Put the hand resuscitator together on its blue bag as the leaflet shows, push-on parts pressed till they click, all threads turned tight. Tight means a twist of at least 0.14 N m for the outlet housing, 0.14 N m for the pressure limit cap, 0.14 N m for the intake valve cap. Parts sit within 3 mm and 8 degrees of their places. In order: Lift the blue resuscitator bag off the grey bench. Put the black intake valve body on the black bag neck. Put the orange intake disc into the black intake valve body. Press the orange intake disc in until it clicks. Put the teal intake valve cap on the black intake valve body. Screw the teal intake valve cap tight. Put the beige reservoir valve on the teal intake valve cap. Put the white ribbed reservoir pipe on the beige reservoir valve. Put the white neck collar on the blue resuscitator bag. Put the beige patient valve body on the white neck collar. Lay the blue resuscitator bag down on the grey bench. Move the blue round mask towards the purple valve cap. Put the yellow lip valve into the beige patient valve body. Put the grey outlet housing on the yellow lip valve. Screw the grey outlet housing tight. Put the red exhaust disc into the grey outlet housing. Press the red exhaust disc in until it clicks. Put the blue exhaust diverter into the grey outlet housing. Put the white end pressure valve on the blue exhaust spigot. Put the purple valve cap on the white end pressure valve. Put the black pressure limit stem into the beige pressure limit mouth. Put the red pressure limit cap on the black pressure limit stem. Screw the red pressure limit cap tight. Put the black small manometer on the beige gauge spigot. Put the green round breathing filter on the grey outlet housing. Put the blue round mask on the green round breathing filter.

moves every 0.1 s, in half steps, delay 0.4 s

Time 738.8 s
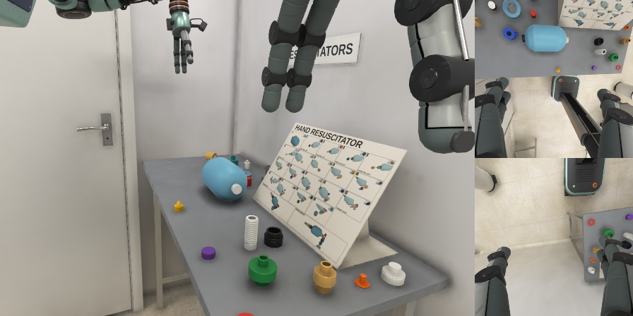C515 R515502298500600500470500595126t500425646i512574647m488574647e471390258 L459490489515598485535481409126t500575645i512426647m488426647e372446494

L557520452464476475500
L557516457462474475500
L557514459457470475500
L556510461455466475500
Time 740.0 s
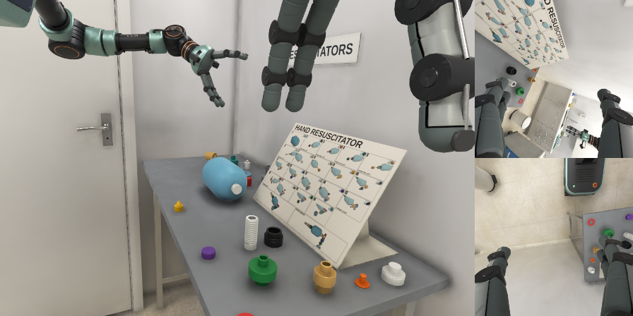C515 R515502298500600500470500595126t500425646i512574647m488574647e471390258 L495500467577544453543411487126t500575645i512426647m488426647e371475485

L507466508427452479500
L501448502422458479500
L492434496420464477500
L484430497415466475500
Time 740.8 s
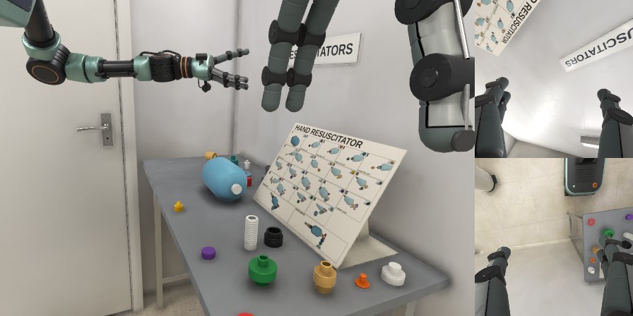C515 R515502298500600500470500595126t500425646i512574647m488574647e471390258 L503488471600492497498445584126t500575645i512426647m488426647e365493470

L469528538381470481500
L470544536387470480500
L472556529392470481500
L472564518399470483500
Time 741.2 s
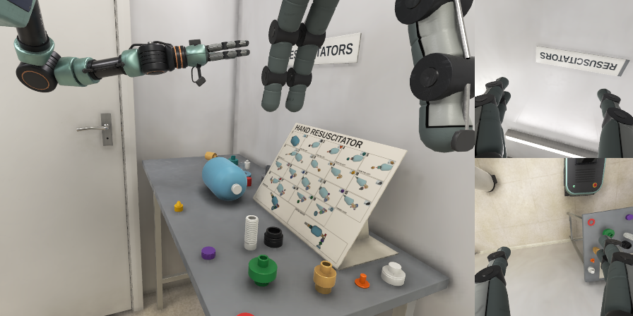C515 R515502298500600500470500595126t500425646i512574647m488574647e471390258 L497481475595487529474518595126t500575645i512426647m488426647e363498464

L471570508400470482500
L470570498405468483500
L471570489408466486500
L472568480413466488500
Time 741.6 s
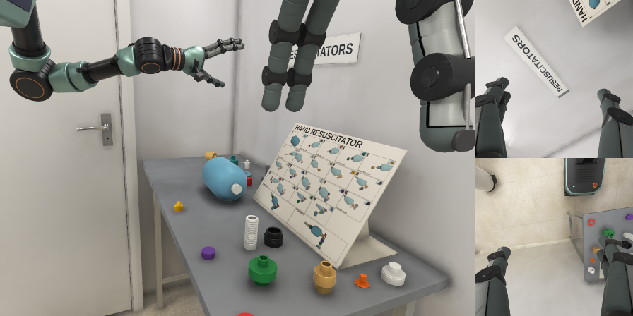C515 R515502298500600500470500595126t500425646i512574647m488574647e471390258 L492491483586507551466582547126t500575645i512426647m488426647e363504456

L473566471418466491500
L473562465423466491500
L473556459428466494500
L471552455433468496500
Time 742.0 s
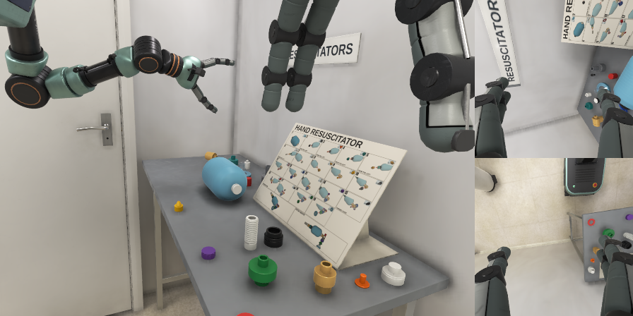C515 R515502298500600500470500595126t500425646i512574647m488574647e471390258 L486506482575534556474594478126t500575645i512426647m488426647e365508450

L473546454440470498500
L475540454445470500500
L477534453448472502500
L479528452452474502500
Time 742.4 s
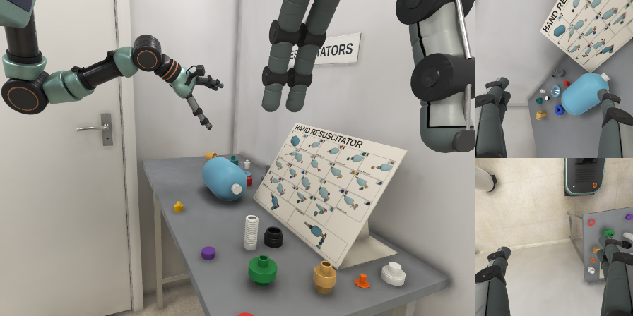C515 R515502298500600500470500595126t500425646i512574647m488574647e471390258 L480520474565558548491570429126t500575645i512426647m488426647e367512444

L478524457459476504500
L479522459463478504500
L480516462468482505500
L484514465472484506500
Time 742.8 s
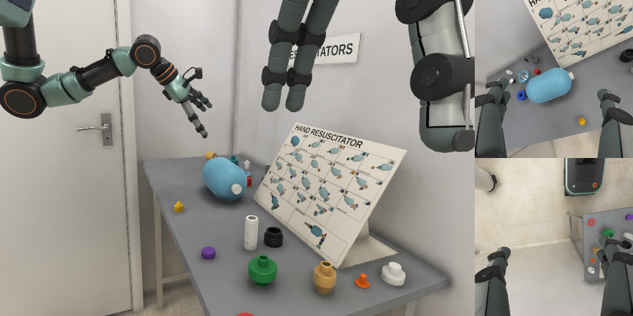C515 R515502298500600500470500595126t500425646i512574647m488574647e471390258 L476528464557574535508537408126t500575645i512426647m488426647e368514439

L486510471477486506500
L488508477480488505500
L489504481484492503500
L491502486488494502500
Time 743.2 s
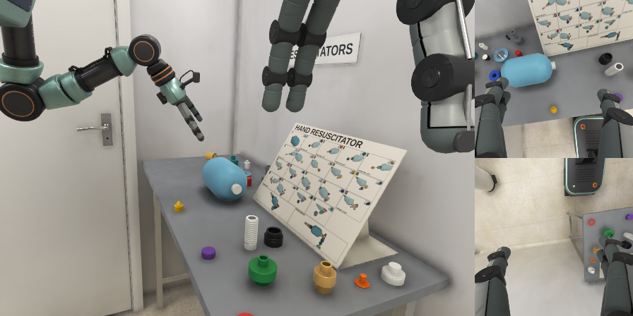C515 R515502298500600500470500595126t500425646i512574647m488574647e471390258 L472533455550583523522513403126t500575645i512426647m488426647e369515435

L493502492
L497500497498498501500
hold
hold
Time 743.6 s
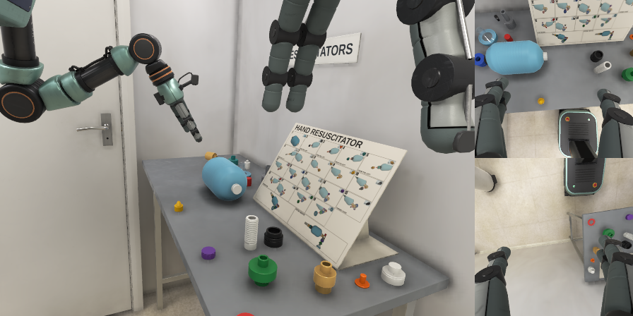C515 R515502298500600500470500595126t500425646i512574647m488574647e471390258 L470535450546587516529502404126t500575645i512426647m488426647e370516433

hold
hold
hold
L494498502
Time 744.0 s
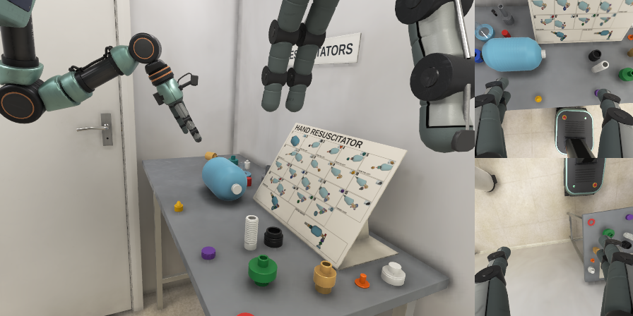C515 R515502298500600500470500595126t500425646i512574647m488574647e471390258 L470535449546588515530500405126t500575645i512426647m488426647e371516432

hold
hold
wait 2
R496500501
R495500504504500499500
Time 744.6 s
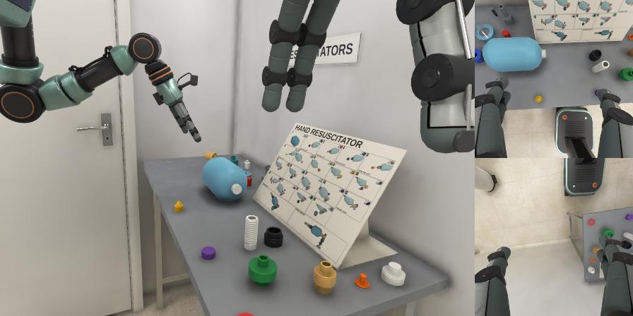C515 R515502298500600500470500595126t500425646i512574647m488574647e471390258 L469535450546588515530500405126t500575645i512426647m488426647e370516433

R494502506506500500500
R493504511509500501500
R491508516511500502500
R490510520515502501500
R489510523519502500500
R488512526522502501500
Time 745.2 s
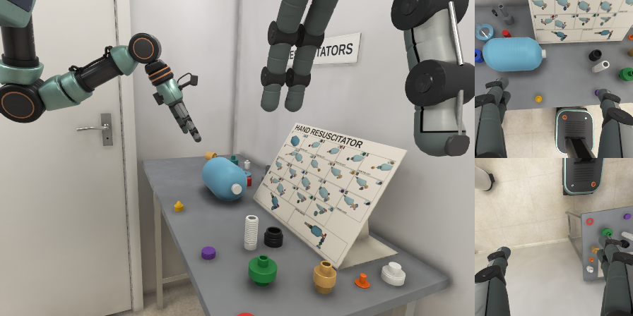C515 R514503299500600502470498595126t500425646i512574647m488574647e470391257 L469535450546588515530500405126t500575645i512426647m488426647e370516433

R487512530523502500500
R487510534525502500500
R488508538530504500500
R489506542532504499500
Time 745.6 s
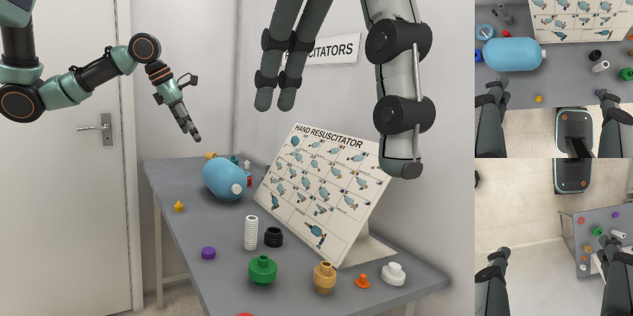C515 R513505303499599512471488595126t500425646i512574647m488574647e470395253 L469535450546588515530500405126t500575645i512426647m488426647e370516433

R490506544533506497500
R489502546537508496500
R491498546537508497500
R493494547539510497500
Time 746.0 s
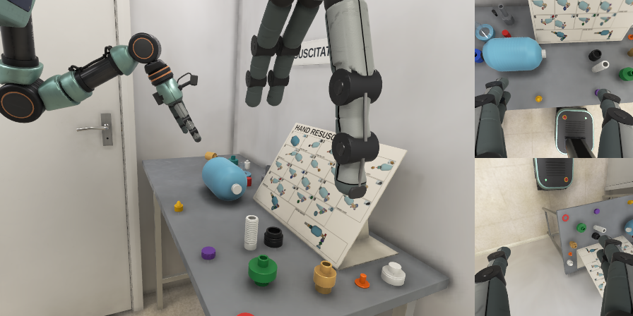C515 R511507310499595530472471592126t500425646i512574647m488574647e469402247 L469535449546588515530500405126t500575645i512426647m488426647e370516433

R496492548538512495500
R498486549540514494500
R501482544540516492500
R504478541542518492500
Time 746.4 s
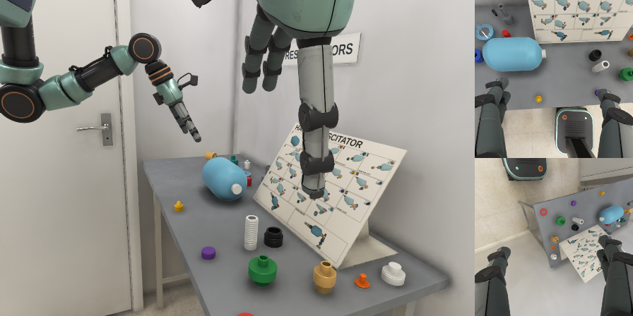C515 R509508320502585553476449583126t500425646i512574647m488574647e466414238 L469535449546588515530500405126t500575645i512426647m488426647e370516433

R507474538542520492500e464588475
R510470535542522494500e463578485
R514470527538526493500e462582488
R516468522538528493500e454594491
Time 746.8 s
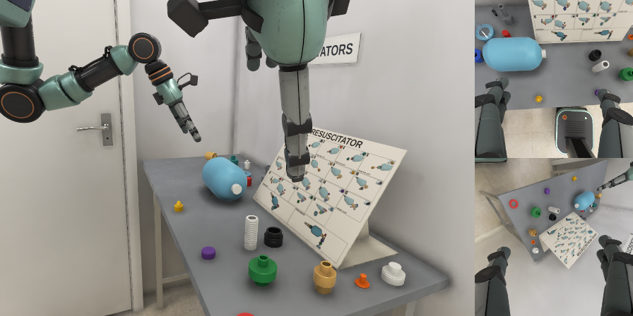C515 R510505330511567574481429568126t500425646i512574647m488574647e461428231 L469535449546588515530500405126t500575645i512426647m488426647e370516433

R518468515538530493500e450596496
R520470508538532495500e447596506
R522470501537534496500
R521472495535536498500
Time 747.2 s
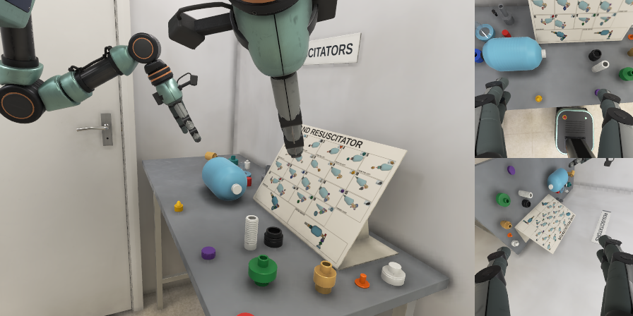C515 R513500337527543586486413547126t500425646i512574647m488574647e453446227 L469535449546588515530500405126t500575645i512426647m488426647e371516433

R521474488534538499500
R521480482530538502500
R523484475529540505500
R525490468531544510500
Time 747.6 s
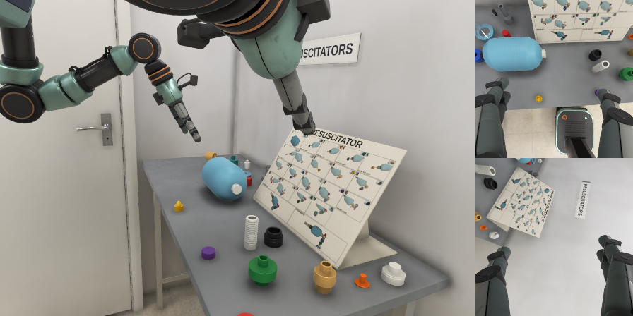C515 R518493339547518586491404525126t500425646i512574647m488574647e443465227 L469535449546588515530500405126t500575645i512426647m488426647e371516433

R528496458533548516500
R533508444538552525500
R536522434542554534500
R532538434544554542500
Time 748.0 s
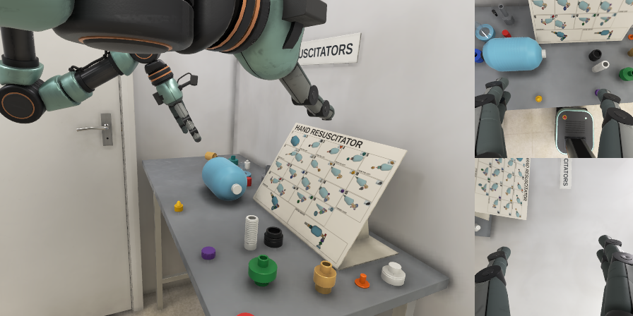C515 R524489335569501572497400505126t500425646i512574647m488574647e431482233 L469535449546588515530500405126t500575645i512426647m488426647e371516433

R522552437546552547500
R511560447544546548500
R500564458542540547500
R491566469540536547500
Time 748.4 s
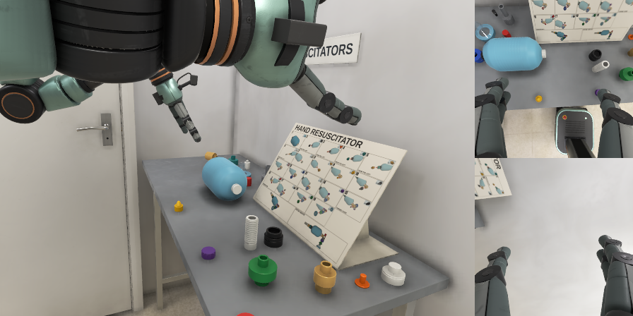C515 R531490324590500543511403478126t500425646i512574647m488574647e421497245 L469535450546588515530500405126t500575645i512426647m488426647e371516433

R484568480538532548500
R478564491536528547500
R472560499532526544500
R466556506530524543500
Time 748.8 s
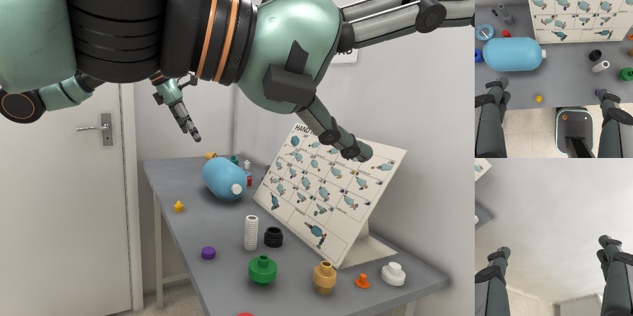C515 R535503312596522516527422444126t500425646i512574647m488574647e417505255 L469535450546588515530500405126t500575645i512426647m488426647e371516433

R462548513525518540500
R459542517524516538500
R460536518521514535500
R460532520518512532500
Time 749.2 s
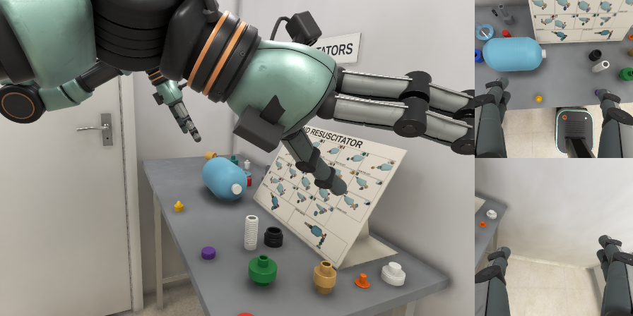C515 R531517310586551506534451420126t500425646i512574647m488574647e418510263 L469535450546588515530500405126t500575645i512426647m488426647e371516433

R461526522517510530500 L497498499
R465520521516508526500
R468516518513506525500
R470512517510504522500
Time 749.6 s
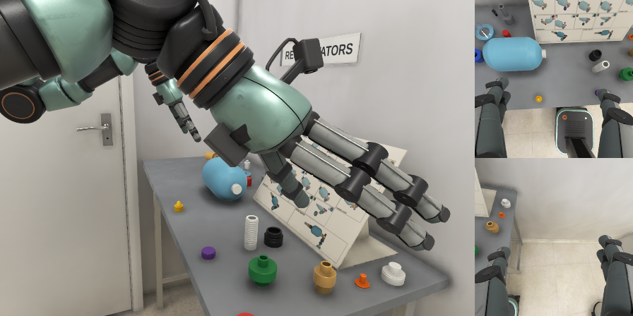C515 R523527313570571506534474409126t500425646i512574647m488574647e419513269 L469535450546588515530500405126t500575645i512426647m488426647e371516433

R474508516509502518500
R479506512507502513500
R484504508503502509500
R487502507503502508500
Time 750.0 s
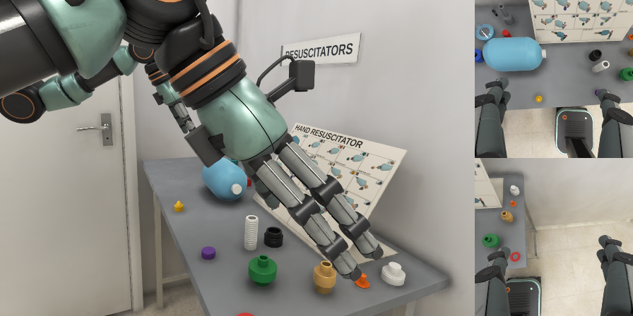C515 R515532317556582511532491406126t500425646i512574647m488574647e420515274 L469535450546588515530500405126t500575645i512426647m488426647e371516433

R492500503
hold
hold
hold
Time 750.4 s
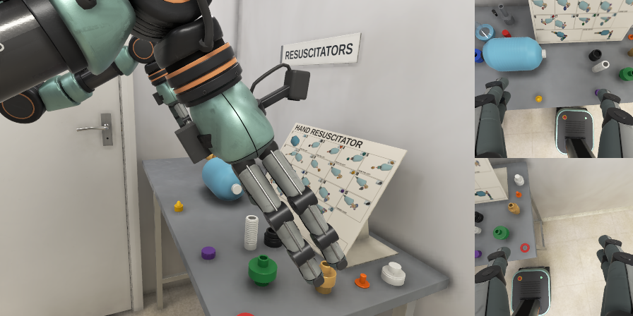C515 R511534320547587514530499405126t500425646i512574647m488574647e420516277 L469535450546588515530500405126t500575645i512426647m488426647e371516433

hold
R496496499
hold
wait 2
Lt500501500i500499500m500499500
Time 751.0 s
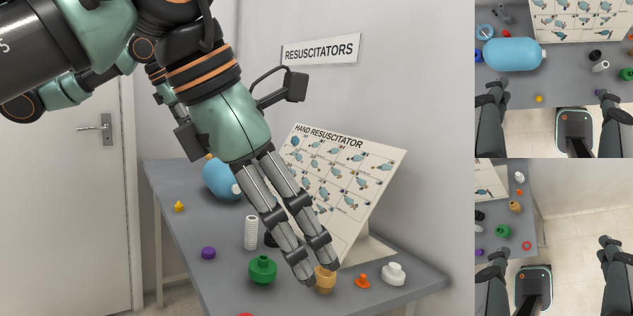C515 R510535320546588514530500405126t500425646i512574647m488574647e421517277 L469535450546588515530500405126t500575645i512426647m488426647e371516433

Lt500507496i500493497m500493497
Lt500516490i500483491m500483491
Lt500522484i500477485m500477485
Lt500520484i500479485m500479485
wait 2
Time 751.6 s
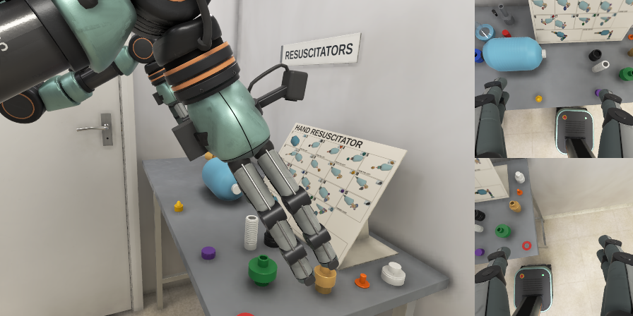C515 R510534320546588514530500405126t500425646i512574647m488574647e420517277 L469535450546588515530500405126t500579643i512422645m488422645e371516433

hold
hold
R497504499501500502500t500507500i500494500m500494500 L514518521507514508500t500493506i500508505m500508505
R499512498499500504500t500512500i500488500m500488500 L532540542515530518500t500488510i500513508m500513508
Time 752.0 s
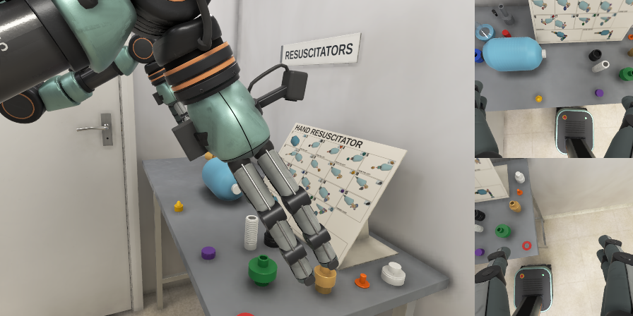C515 R510534320546588514530500405126t500425646i512574647m488574647e420517277 L469535450546588515530500405126t500601627i512400630m488400630e371516433

R502518499498500505500t500511500i500489500m500489500 L549558566522548526500t500488510i500513508m500513508
R503522501498500507500t500509499i500490499m500490499 L556568582524558532500t500487510i500511508m500511508
R500524500498500507500t500507500i500489500m500489500 L555566591523562534500t500493505i500506504m500506504
R497522499498500507500t500506500i500489500m500489500 L551558590520566533500t500494504i500505504m500505504
R496522499496500508500t500506500i500488500m500488500 L543546585515566531500t500496502i500504502m500504502
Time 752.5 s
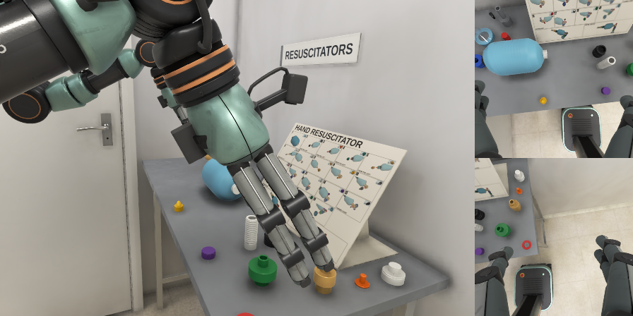C515 R510536320544588514530500405118t500432646i512567647m488567647e421517277 L472539453542590515521506402126t500596631i512405633m488405633e375517436

R494522500497500510500t500506500i500489500m500489500 L535538581511564530500t500482507i500514506m500514506
R494524500499500509500t500507500i500496500m500496500 L530532580504566530500t500495503i500506503m500506503
R496522501498500507500t500508500i500495500m500495500 L527526575499566528500t500483506i500515506m500515506
R498524501498498507500t500509500 L520516569496568525500t500507498i500496499m500496499
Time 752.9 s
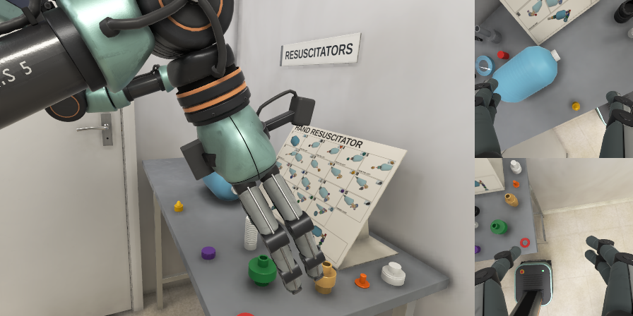C515 R511541320540591513530500405094t500442646i512553647m488553647e421517280 L483553471526596514475521405126t500585640i512415640m488415640e393515444

R496522501499498509500t500501500i500496500m500496500 L514510559493566522500t500509496i500494497m500494497
R496518499498500507500t500516498i500485498m500485498 L507504544491552516500
R496510499499500504500t500502500i500499500m500499500 L503500527493536509500i500496498m500496498
R496504499t500501500i500501500m500501500 L498498511497520503500
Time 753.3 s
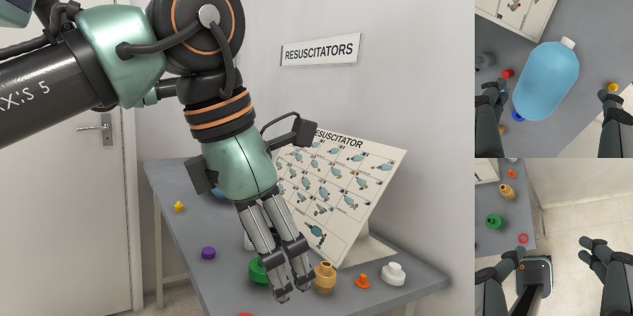C515 R510546321535593511530500405077t500450646i512545647m488545647e421518283 L490560487511599508432513428126t500573645i512425645m488425645e410508451

Ri500507500m500507500
hold
Ri500502500m500502500
hold
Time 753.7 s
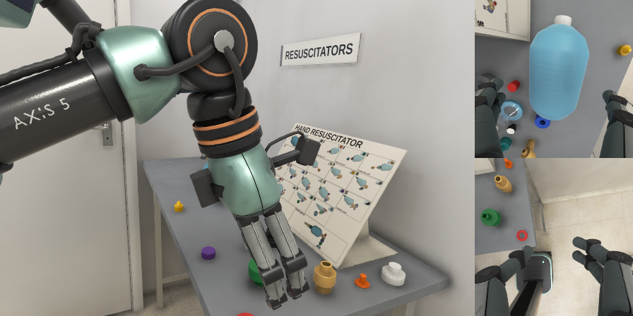C515 R509550321530595510531501405056t500461645i512535646m488535646e422519285 L492562497501600500410501457126t500582642i512420643m488420643e422499457

hold
L499498496
L499498496
L499498496
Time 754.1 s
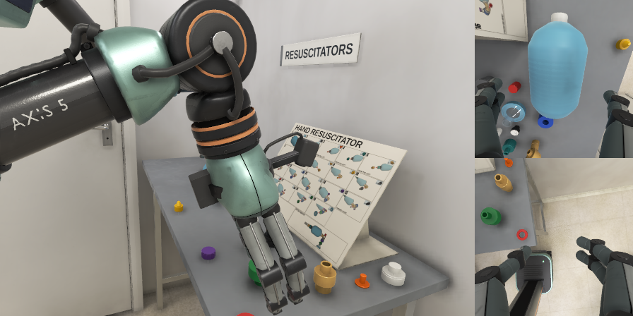C515 R509550321530595510531501405067t500458646i512541646m488541646e422519285 L492561498500600500408500461126t500583641i512419642m488419642e423499457

hold
hold
hold
L494512496
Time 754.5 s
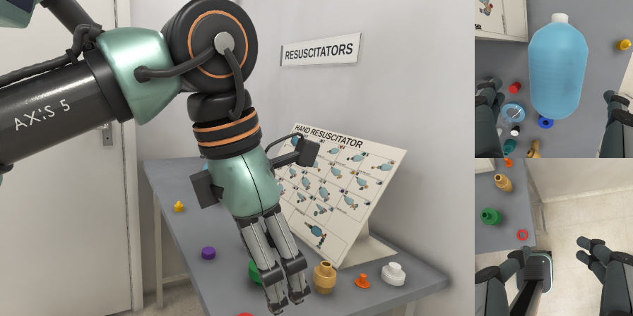C515 R509550321530595510531501405067t500458646i512541646m488541646e422519285 L492562497500600500408500460126t500583641i512419642m488419642e423499457

L491528493501498502500
L491548493
L496558495
L497560499
L499552498
